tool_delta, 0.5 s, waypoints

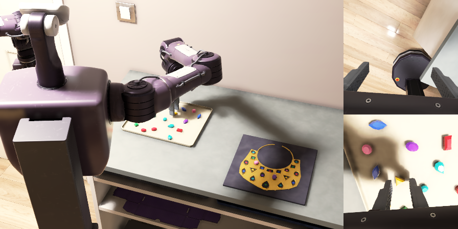R -33 1289 1632, 0 100 0, -43 0 -90, 29. L -543 1120 1566, 0 100 0, 100 0 0, 110. Base. Camera 1320, -2 63 78, 100 3 0

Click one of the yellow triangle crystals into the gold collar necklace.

R501499510500500500500 L500500500500500500500 B500500500
